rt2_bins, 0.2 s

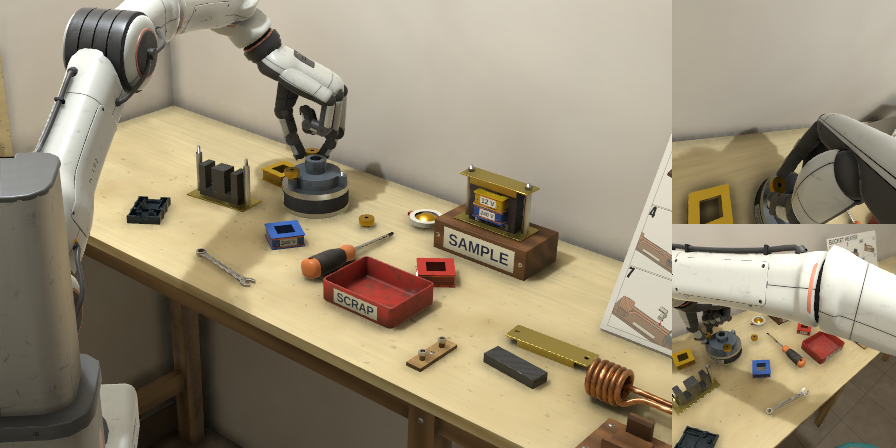R 712 -377 85, 0 1 -100, -8 -100 -1, 8, tips 22 44 177, 22 86 178, 9 62 101, -14 57 90, -30 56 81. Base. Camera -1066 -263 799, 90 -8 -43, -8 -100 1

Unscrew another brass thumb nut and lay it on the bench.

0 128 129 128 127 129 186 255 128 128 128 128 128 128 128 128 126 128 128 126 128 128 126 128 128 128
